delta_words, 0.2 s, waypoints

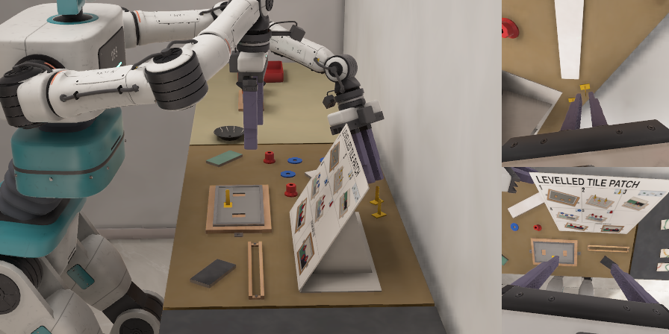R 0 573 1556, 0 100 0, -9 0 -100, 128. L 272 762 1754, 28 90 -34, 76 0 64, 18. Base. Camera 822, 0 39 92, 100 1 0

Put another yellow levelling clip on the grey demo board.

L right 5 down 13 near 5 tipaway 0 B499500500
